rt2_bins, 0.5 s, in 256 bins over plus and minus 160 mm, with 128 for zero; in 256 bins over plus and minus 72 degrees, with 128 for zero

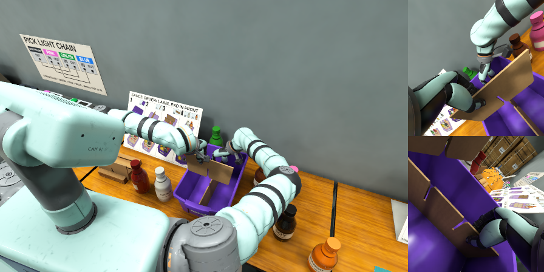R 533 -129 90, 0 0 -100, 8 100 0, 9, tips 13 28 105, 18 50 106, 4 50 106. L 414 -90 237, 2 -1 -100, -100 8 -2, 0, tips 14 -31 104, 18 -42 106, 4 -44 104. Base. Camera -141 -296 854, 72 25 -65, 30 -95 -3

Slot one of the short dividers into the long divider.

0 128 128 128 128 128 128 228 128 128 128 128 128 128 128 128 128 129 129 88 124 125 133 255 128 128 128 128 128 128 128 128 128 128 128 128
